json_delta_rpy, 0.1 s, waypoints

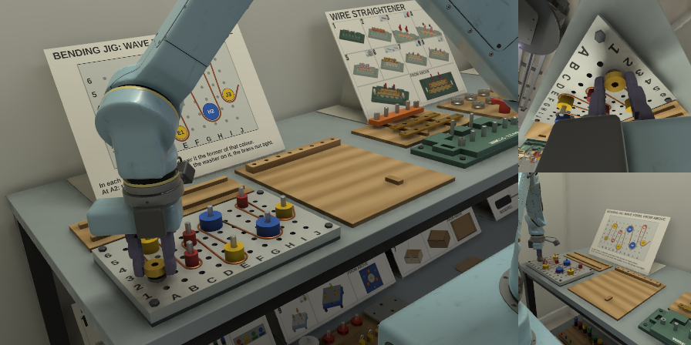R 364 392 42, -1 0 -100, 57 82 -1, 26. Camera -156 589 368, 78 -51 -37, -57 -82 -6

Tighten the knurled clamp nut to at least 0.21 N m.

{"arm": {"position": {"x": -4.0, "y": 3.2, "z": 0.5}, "rotation": {"roll": -0.5, "pitch": -0.6, "yaw": -27.9}, "grip": 0.00}}
